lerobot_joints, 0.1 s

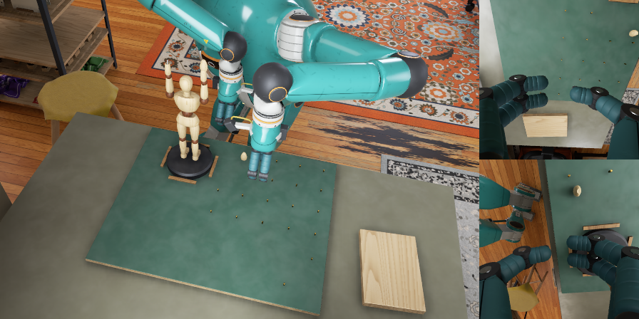R joints 146 12 -92 103 113 -65 86, 262 162 123, 0 0 -100, 88 47 0, 17, tips 0 -17 129, 12 16 131, -12 17 131. L joints 127 108 -86 112 -70 97 -116, 414 401 241, 0 0 -100, -86 -52 0, 24, tips 0 21 129, 12 -20 131, -12 -20 131. Torso joints 390. Base. Camera 940 777 990, -51 -42 -75, -68 73 5
{"right_j1.pos": 145.6, "right_j2.pos": 12.3, "right_j3.pos": -92.3, "right_j4.pos": 102.7, "right_j5.pos": 113.2, "right_j6.pos": -64.9, "right_j7.pos": 85.7, "right_grip.pos": 13, "right_thumb_x.pos": 0.0, "right_thumb_y.pos": -17.5, "right_thumb_z.pos": 129.4, "right_index_x.pos": 11.5, "right_index_y.pos": 16.4, "right_index_z.pos": 130.7, "right_middle_x.pos": -11.5, "right_middle_y.pos": 16.6, "right_middle_z.pos": 130.6, "left_j1.pos": 127.5, "left_j2.pos": 107.7, "left_j3.pos": -86.2, "left_j4.pos": 112.2, "left_j5.pos": -70.1, "left_j6.pos": 97.2, "left_j7.pos": -116.2, "left_grip.pos": 19, "left_thumb_x.pos": 0.0, "left_thumb_y.pos": 20.8, "left_thumb_z.pos": 129.0, "left_index_x.pos": 11.5, "left_index_y.pos": -20.1, "left_index_z.pos": 131.1, "left_middle_x.pos": -11.5, "left_middle_y.pos": -20.3, "left_middle_z.pos": 131.1, "t1.pos": 389.9, "forward.pos": 0.0, "left.pos": 0.0, "turn_left.pos": 0.0}

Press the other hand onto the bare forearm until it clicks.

{"right_j1.pos": 143.5, "right_j2.pos": 4.6, "right_j3.pos": -93.2, "right_j4.pos": 93.1, "right_j5.pos": 112.2, "right_j6.pos": -65.4, "right_j7.pos": 84.2, "right_grip.pos": 14, "right_thumb_x.pos": 0.0, "right_thumb_y.pos": -17.4, "right_thumb_z.pos": 129.4, "right_index_x.pos": 11.5, "right_index_y.pos": 16.6, "right_index_z.pos": 130.9, "right_middle_x.pos": -11.5, "right_middle_y.pos": 16.9, "right_middle_z.pos": 130.7, "left_j1.pos": 123.3, "left_j2.pos": 109.0, "left_j3.pos": -88.0, "left_j4.pos": 113.0, "left_j5.pos": -72.6, "left_j6.pos": 92.0, "left_j7.pos": -118.5, "left_grip.pos": 19, "left_thumb_x.pos": 0.0, "left_thumb_y.pos": 20.7, "left_thumb_z.pos": 129.1, "left_index_x.pos": 11.5, "left_index_y.pos": -20.2, "left_index_z.pos": 131.1, "left_middle_x.pos": -11.5, "left_middle_y.pos": -20.4, "left_middle_z.pos": 131.0, "t1.pos": 389.9, "forward.pos": 0.0, "left.pos": 0.0, "turn_left.pos": 0.0}
